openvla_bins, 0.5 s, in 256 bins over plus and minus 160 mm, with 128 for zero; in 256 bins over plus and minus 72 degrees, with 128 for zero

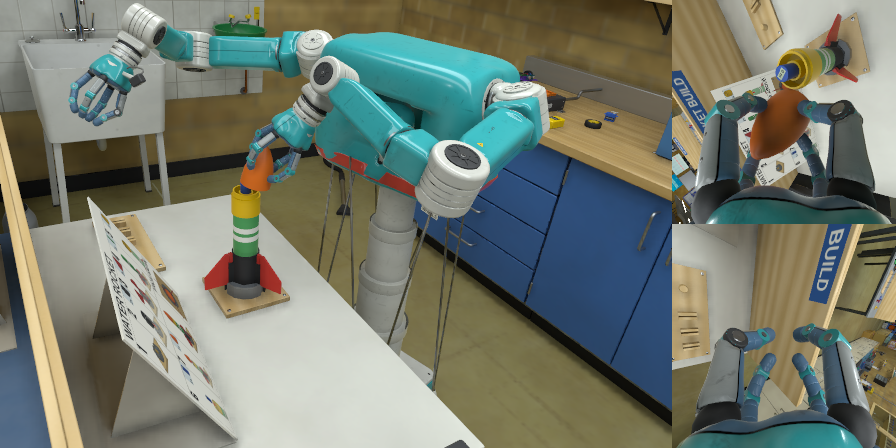R -501 -221 1102, -52 85 -7, -84 -52 -17, 31, tips 0 -22 123, 22 0 123, 0 23 123, -22 0 123. L -139 -111 1052, -64 68 35, 51 4 86, 49, tips 0 29 122, 33 0 123, 0 -33 122, -30 0 122. Base. Camera 1512, 9 -87 -48

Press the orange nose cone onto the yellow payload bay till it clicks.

128 128 128 128 128 128 63 128 128 128 128 128 128 128 128 128 128 128 128 103 127 158 128 131 129 68 128 129 128 129 128 128 128 127 128 127 128 128 128 128 128
